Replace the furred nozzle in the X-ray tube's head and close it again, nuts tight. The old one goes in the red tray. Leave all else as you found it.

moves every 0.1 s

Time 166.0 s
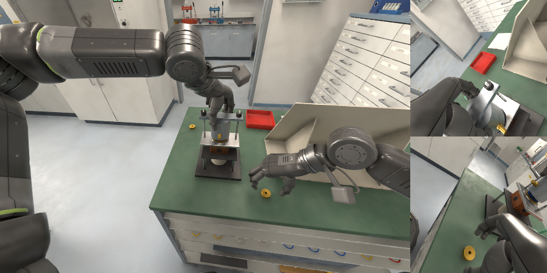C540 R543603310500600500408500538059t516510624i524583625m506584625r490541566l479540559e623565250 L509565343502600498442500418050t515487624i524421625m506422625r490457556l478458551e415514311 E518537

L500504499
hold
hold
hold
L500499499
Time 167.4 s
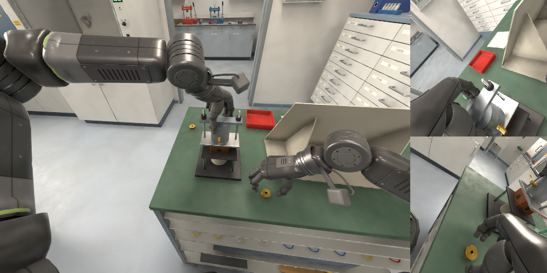C540 R543607310500600500408500538044t515517624i524576625m506576625r490541566l479540559e622567251 L509568343502600498443500418053t515489624i524421625m506421625r490457556l478458551e416515312 E518537

R500517501t501508499i500497500m500497499r500500497l500500498 Lt500501500i500498500m500498500
R500511499t500502500i500497500m500496500r500499500l500499500 Lt500501500i500498500m500498500
R499504499t500503500i500495500m500495500 L500497498t500502500i500497500m500497500
Rt500502500m500496500 L500491498t500507500i500492500m500492500r500501504l500501503e501494497
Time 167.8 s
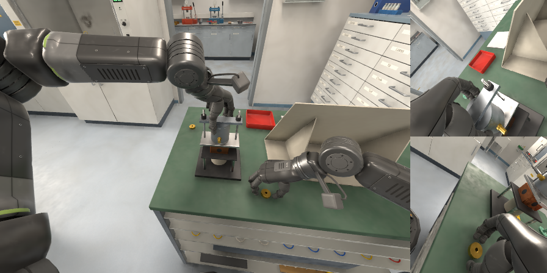C540 R543611310500600499408500538038t515520624i524573625m506573625r490540566l479539559e622569250 L510568343502600498443500418058t515491625i524418626m507418625r490457556l478458551e416515312 E518537

Rt500504500i500498500m500499500 L500483499t500507500i500492500m500491500e501491495
Rt500501500i500499500m500499500 L499474499t500505500m500494500r500502507l501502506
Rt500502500i500498500m500499500 L499467499t500501500l500501503
Rt500499500i500501500 L499462499r500499503l500500503
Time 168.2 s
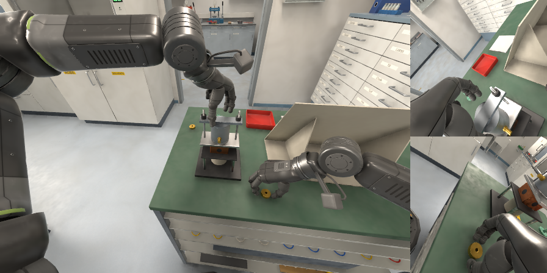C540 R543611310500600499408500538034t515522624i524571625m506572625r490540566l479539559e622569250 L509558343502600498443500418071t515497625i524411626m507411625r490459563l478460556e416512310 E518537

Ri500501500 L499462501r500500502l500500502
L497467510r500500502
L493476521500499500500e503496499
L488491538500497500500r500501501l501500501e503502503
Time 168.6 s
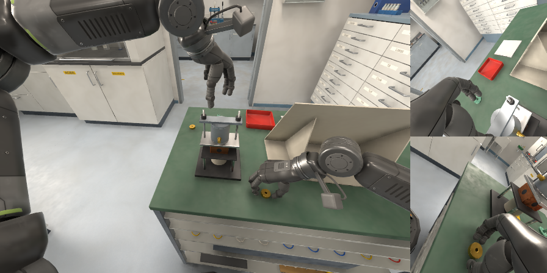C540 R543611311500600499408500538035t515521624i524572625m506572625r490540566l479539559e622569251 L508547348502600498443499418071t515496625i524411626m507411625r490459565l478460558e417509309 E518537

L484506551501494500500r500501501
L481524558501490501500
L480536557501487501500l500501501
L481547551501485501500
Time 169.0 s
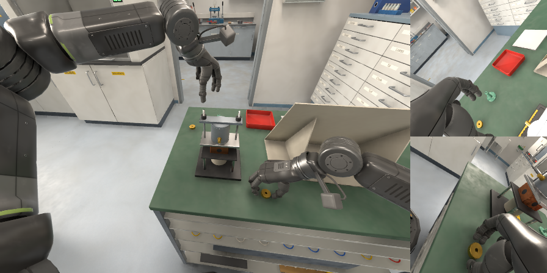C540 R543611310500600499407500538035t515521624i524572625m506572625r490540566l479539559e622569250 L501556370501600499455499411071t515496625i524411626m507411625r490460566l479461559e419514312 E518537

L482553544501484501500e506518512
L481555538501483501500e506518511
L477556536501483501500e505520511
L471555535501484500500e502523511
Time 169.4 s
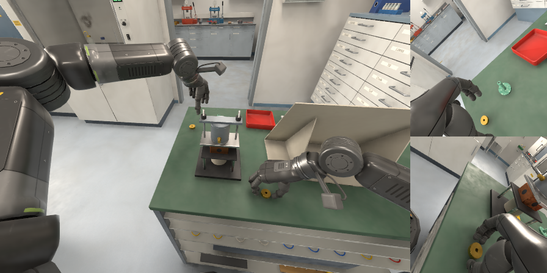C540 R543611310500600499408500538035t515521624i524572625m506572625r490540566l479539559e622569250 L493578386500600499475499403071t515496625i524411626m507411625r490460566l478461560e421522317 E518537

L467554534501485500500
L467552529501487501500
L472548523501490501500
L482538513
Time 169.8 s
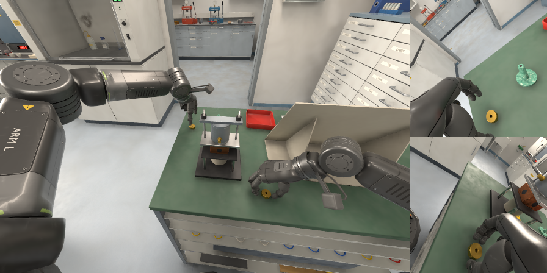C540 R543611310500600499408500538035t515521624i524572625m506572625r490540566l479539559e622569250 L482598397500600499491499400071t515496625i524411626m507411625r490460566l478461560e421531321 E518537

L491526506501497500500e503510504
L498513501e503504502
hold
hold
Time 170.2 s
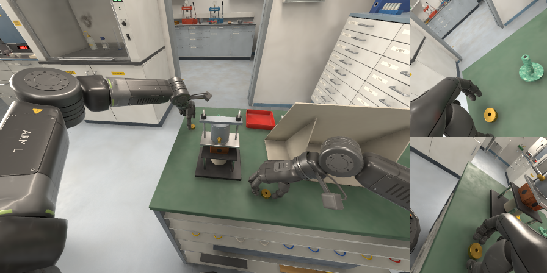C540 R543611310500600499408500538035t515521624i524572625m506572625r490540566l479539559e622569250 L481603398500600500492500400071t515496625i524411626m507411625r490460566l478461560e421534322 E518537

hold
L502506498t500498500i500502500m500503500
L503513498t500492500i500508500m500508500
L503518498t500489500i500512500m500512500
L501517499t500489500i500512500m500512500
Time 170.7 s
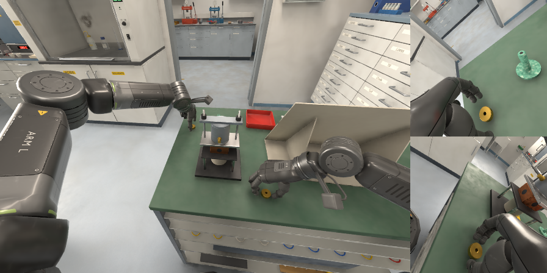C540 R543611310500600499408500538035t515521624i524572625m506572625r490540566l479539559e622569250 L482607397500600500492500400061t515492625i524416626m507416626r490460566l478461560e422536322 E518537

L500511499t500490500i500507500m500505500
Lt500492500i500506500m500505500
Lt500497500m500504500
Lt500501500i500501500m500501500
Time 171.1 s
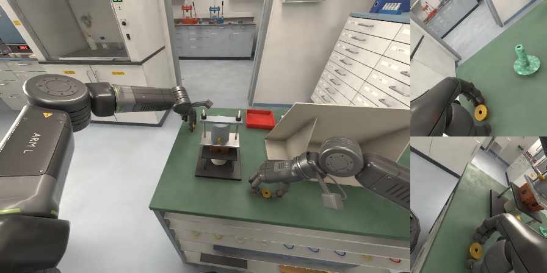C540 R543611310500600499408500538035t515521624i524572625m506572625r490540566l479539559e622569250 L482611397500600500492500400038t515480625i524427626m507427626r490460566l478461560e423538323 E518537

Lt500493499i499505499m500504499r500500499l501500499
Rt500505500i500495500m500496500 Lt500495500i500506500m500505500r500499500l501500500
Lt500495500i500505500
Ri500495500m500496500 Lt500497500i500504500m500505500r500500501
